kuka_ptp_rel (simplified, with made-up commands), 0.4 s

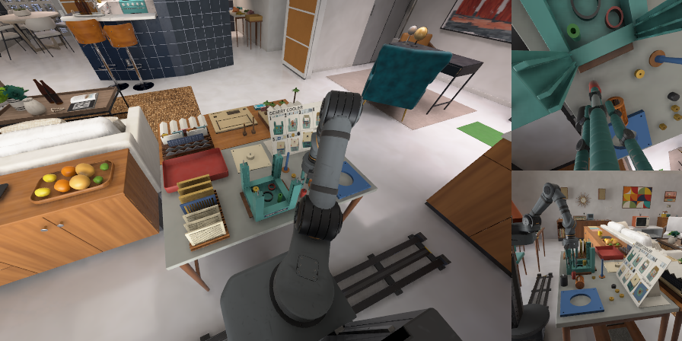R joints 42 -4 39 117 -6 24 -152, 454 -317 104, 4 -3 -100, 95 32 3, 35. Torso joints 800. Base. Camera 13 139 853, 62 -25 -74, -37 -93 0

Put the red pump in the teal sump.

PTP_REL {A1 0.05, A2 0.02, A3 1.93, A4 -0.11, A5 0.69, A6 -2.12, A7 0.36}
GRIP(27.4)
